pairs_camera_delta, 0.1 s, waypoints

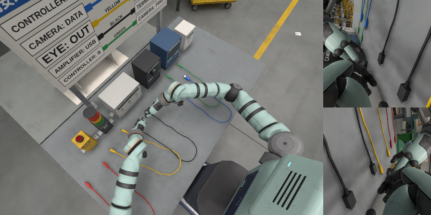R -66 9 824, -48 -1 88, -60 74 -32, 18, tips 13 18 91, 14 61 91, 5 37 63. L -130 91 791, -51 3 86, -52 79 -34, 18, tips 14 -18 90, 14 -60 91, 5 -36 63. Base. Camera 821, 2 -38 -92

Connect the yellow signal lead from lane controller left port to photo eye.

R: position x=-4 y=+19 z=+52 rotation rx=-0.2 ry=-0.5 rz=+0.3 thumb thumb_x=+0 thumb_y=+0 thumb_z=+0 index index_x=+0 index_y=-1 index_z=+0 middle middle_x=+0 middle_y=+0 middle_z=-1 | L: position x=-4 y=+18 z=+51 rotation rx=-0.1 ry=-0.1 rz=-0.1 grip=+1 thumb thumb_x=+0 thumb_y=+1 thumb_z=-1 index index_x=-1 index_y=-1 index_z=+1 middle middle_x=+0 middle_y=+0 middle_z=+0
